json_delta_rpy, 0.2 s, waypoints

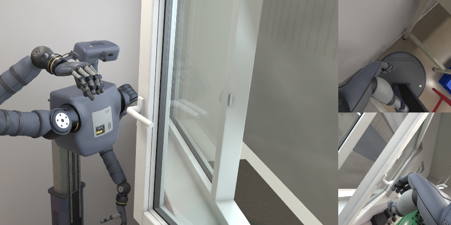R 396 -353 1609, 66 2 -75, 75 -6 66, 29, tips 15 26 123, 21 69 124, 4 72 124, -12 73 122, -28 75 109. L 87 98 690, -42 -62 -66, -68 -26 68, 96, tips 15 12 123, 21 -106 124, 4 -106 125, -13 -107 122, -28 -105 102. Camera 1135 -1166 1964, -47 81 -35, 85 53 6

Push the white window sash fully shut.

{"right": {"position": {"x": 27.7, "y": 0.8, "z": -26.3}, "rotation": {"roll": 0.5, "pitch": -8.8, "yaw": -0.5}, "grip": 0.18, "thumb": {"thumb_x": 1.0, "thumb_y": 15.0, "thumb_z": -3.0}, "index": {"index_x": 0.0, "index_y": -7.0, "index_z": -1.0}, "middle": {"middle_x": 0.0, "middle_y": -4.0, "middle_z": 0.0}, "ring": {"ring_x": 0.0, "ring_y": -0.5, "ring_z": 0.0}, "little": {"little_x": 0.0, "little_y": -0.6, "little_z": -0.1}}, "left": {"position": {"x": 0.1, "y": 0.2, "z": 0.0}}}
